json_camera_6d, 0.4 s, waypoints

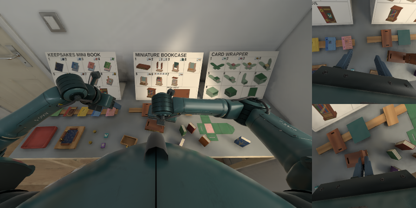R 34 70 509, 8 32 95, 98 16 -13, 5. L -211 5 495, 12 25 96, 96 22 -17, 66. Base. Head 0 50. Camera 539, 0 -65 -76
{"right": {"position": [0.034, 0.070, 0.509], "rotation": [0.191, -0.935, 0.298, 0.979, 0.157, -0.134], "gripper": 0.005}, "left": {"position": [-0.211, 0.005, 0.495], "rotation": [0.252, -0.944, 0.212, 0.960, 0.218, -0.173], "gripper": 0.066}, "base": [0.000, 0.000, 0.000], "head": [0.000, 0.868]}

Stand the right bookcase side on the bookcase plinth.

{"right": {"position": [0.034, 0.072, 0.512], "rotation": [0.192, -0.935, 0.297, 0.978, 0.159, -0.131], "gripper": 0.000}, "left": {"position": [-0.211, 0.006, 0.495], "rotation": [0.252, -0.944, 0.212, 0.960, 0.218, -0.173], "gripper": 0.066}, "base": [0.000, 0.000, 0.000], "head": [0.000, 0.868]}
